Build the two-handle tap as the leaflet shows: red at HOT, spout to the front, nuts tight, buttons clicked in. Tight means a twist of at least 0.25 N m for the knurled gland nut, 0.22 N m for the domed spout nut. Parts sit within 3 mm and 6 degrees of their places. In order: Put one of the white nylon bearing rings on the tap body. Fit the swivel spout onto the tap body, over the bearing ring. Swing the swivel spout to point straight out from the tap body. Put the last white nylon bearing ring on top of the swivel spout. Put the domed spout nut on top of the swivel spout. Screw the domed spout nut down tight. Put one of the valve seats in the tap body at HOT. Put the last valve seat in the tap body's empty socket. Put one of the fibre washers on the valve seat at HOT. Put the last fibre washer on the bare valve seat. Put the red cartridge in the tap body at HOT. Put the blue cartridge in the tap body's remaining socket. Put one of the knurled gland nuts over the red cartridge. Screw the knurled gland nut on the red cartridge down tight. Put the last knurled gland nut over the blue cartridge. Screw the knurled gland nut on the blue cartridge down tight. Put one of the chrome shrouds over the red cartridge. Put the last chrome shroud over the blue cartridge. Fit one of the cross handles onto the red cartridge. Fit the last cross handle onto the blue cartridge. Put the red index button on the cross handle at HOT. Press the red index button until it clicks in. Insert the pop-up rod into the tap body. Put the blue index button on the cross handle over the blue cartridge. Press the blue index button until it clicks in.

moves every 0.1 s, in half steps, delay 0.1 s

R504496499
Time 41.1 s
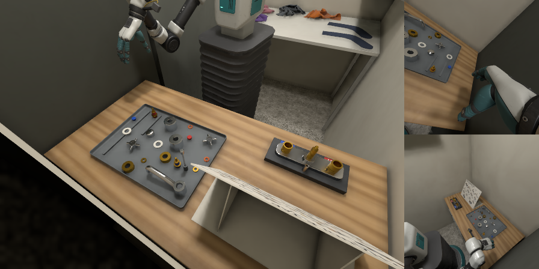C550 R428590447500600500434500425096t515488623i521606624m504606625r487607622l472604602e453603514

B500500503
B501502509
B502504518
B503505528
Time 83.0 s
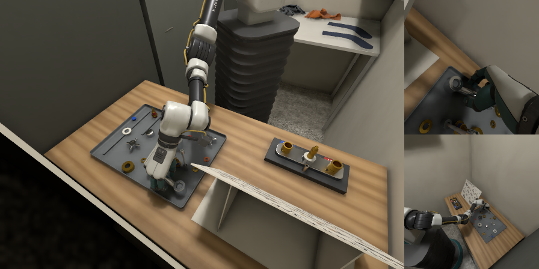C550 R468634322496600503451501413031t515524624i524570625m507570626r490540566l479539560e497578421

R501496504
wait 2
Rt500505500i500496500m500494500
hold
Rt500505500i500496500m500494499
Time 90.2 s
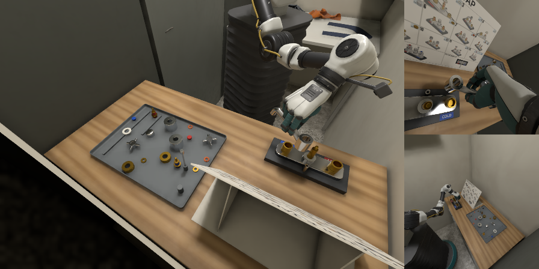C550 R566602346497600505412500452012t515533624i523560625m506559625r490543556l478542551e569578430

hold
hold
hold
R522494508500500502500
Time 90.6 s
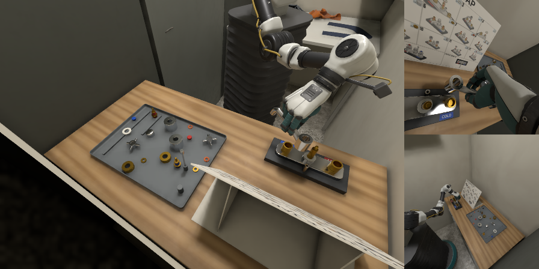C550 R565602346498600505412500452012t515533624i523560625m506559625r490543556l478542551e569578430

R543494511502500502500
R566494513505500503500
R574496513505500503500
R557506511505500503500
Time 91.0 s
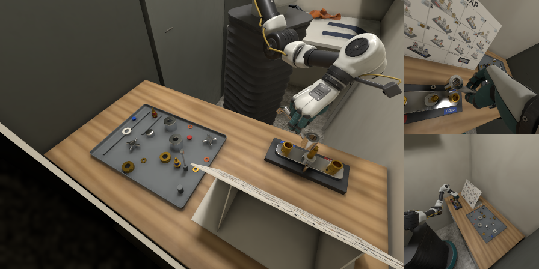C550 R573602347496600507412500452012t515533624i523560625m506559625r490543556l478542551e574576430

R528514506
R507514505
R503508504
hold
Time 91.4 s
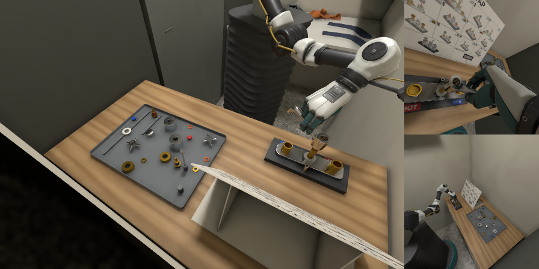C550 R580605348495599509412500452012t515533624i523560625m506559625r490543556l478542551e579574431

hold
R503494504
hold
hold
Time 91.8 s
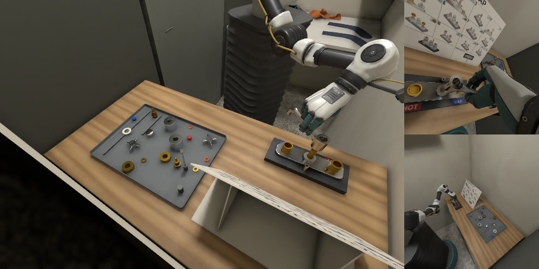C550 R581606349495599509412500452012t515533624i523560625m506559625r490543556l478542551e579574431

hold
hold
Rt500519493m500491496
hold
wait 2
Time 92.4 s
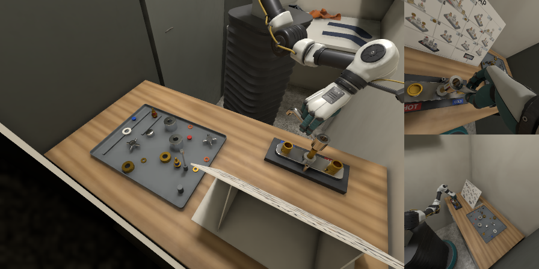C550 R581606349495599509412500452012t514533624i523560625m507560625r490543556l478542551e579574431

R501496504
R501500504498500498500
R501504506
R501506506496498499500
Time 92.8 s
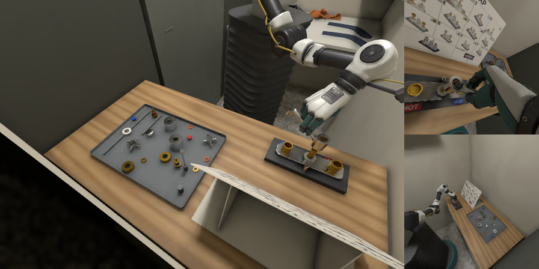C550 R581606349496600508412500452012t514533624i523560625m507560625r490543556l478542551e579574431

R503506505
R503506505496498499500t502519493
R503504505
R501504506498498498500
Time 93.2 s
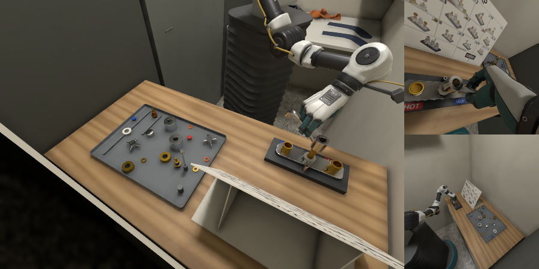C550 R581609349496600506413500451012t514533624i523560625m507560625r490543556l478542551e579577434

R501504504
R501504504
R501502504
R501500504
